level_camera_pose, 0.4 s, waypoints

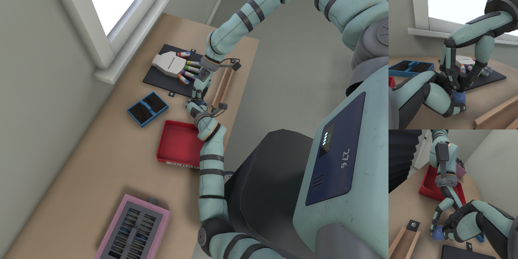R 56 648 444, 4 100 -3, -67 1 -74, 9, tips 12 26 105, 20 47 106, 5 49 105. L 53 690 442, 32 63 71, 91 -1 -41, 25, tips 13 -18 105, 19 -56 106, 3 -56 106. Base. Camera 1513, 4 90 43, 100 -5 0
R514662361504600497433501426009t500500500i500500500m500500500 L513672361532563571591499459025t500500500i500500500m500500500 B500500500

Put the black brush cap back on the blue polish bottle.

R514662361504600496413502451000t501519493i499494498m499489495 L513673361532563571591499459011t503469489i498519493m500511496
